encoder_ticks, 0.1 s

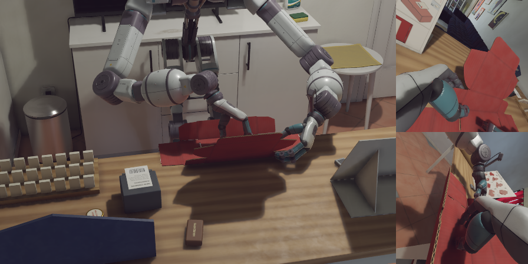R joints 73 29 -51 106 38 -64 -16, 760 14 805, 40 -11 -91, 40 91 7, 37, tips 21 30 153, 30 88 155, 6 87 154. L joints 69 38 -35 81 91 -50 41, 855 151 832, -11 -91 -39, -96 -1 29, 40, tips 21 -30 153, 29 -93 153, 6 -88 154. Torso joints 391. Base. Camera 2344 -413 1902, -83 15 -54, 18 98 0
2876,2375,1463,3259,2484,1321,1866,37,21,30,153,30,88,155,6,87,154,2830,2482,1645,2967,3082,1480,2513,40,21,-30,153,29,-93,153,6,-88,154,391,0,0,2048

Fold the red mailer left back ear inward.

2866,2377,1463,3245,2487,1346,1856,45,26,23,155,30,89,155,7,87,155,2837,2484,1652,2935,3099,1456,2490,37,21,-30,153,29,-87,154,6,-87,154,390,0,0,2048
